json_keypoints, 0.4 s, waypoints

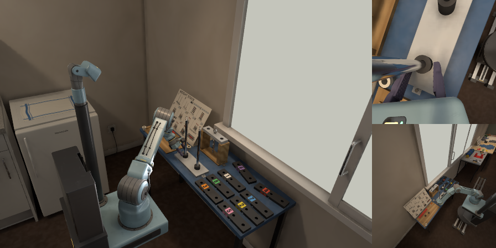R 532 327 50, 32 -56 -76, -86 -51 0, 47. Base. Camera -249 -862 1108, 48 72 -50, 84 -54 3
{"arm": {"points": [493.1, 394.1, 141.4, 561.2, 343.9, 49.9, 503.0, 309.9, 50.1]}, "base": [0.0, 0.0, 0.000]}

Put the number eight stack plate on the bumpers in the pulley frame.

{"arm": {"points": [423.8, 397.3, 169.9, 491.0, 355.1, 70.6, 415.8, 318.4, 70.6]}, "base": [0.0, -0.6, 0.000]}
